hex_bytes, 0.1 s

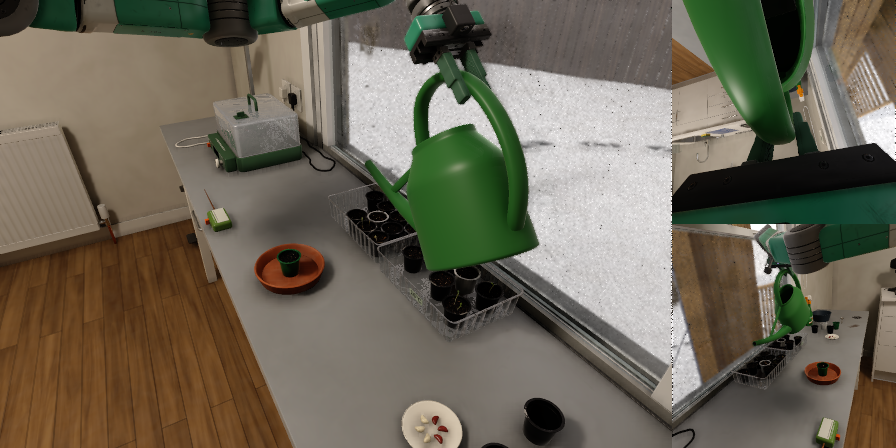R 189 170 599, 30 65 -70, 92 0 39, 26. Camera 1375, -2 54 84, 100 3 0

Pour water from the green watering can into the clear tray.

8228007D57FF7C9802FFF
